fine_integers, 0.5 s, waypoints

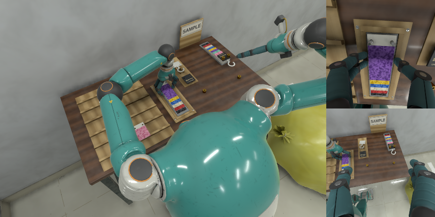R 219 -358 330, 67 -15 -73, -18 -98 4, 126, tips 0 -75 146, 12 74 147, -12 74 147. L 457 -103 32, -1 2 -100, -4 -100 -1, 59, tips 0 39 146, 12 -37 146, -12 -37 147. Base. Camera -96 240 811, 49 -28 -83, -53 -85 -3
21900,-35801,33014,28244,-2329,11052,12610,0,-7488,14559,1152,7363,14674,-1151,7363,14674,45678,-10272,3232,-31258,633,176,5909,0,3884,14558,1152,-3740,14648,-1151,-3730,14660,0,0,0

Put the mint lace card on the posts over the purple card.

21902,-35803,33013,28242,-2328,11053,12610,0,-7487,14560,1151,7360,14675,-1152,7360,14675,46205,-8259,7384,-31262,629,180,6337,0,4056,14556,1151,-3930,14647,-1152,-4010,14656,1,-1,0
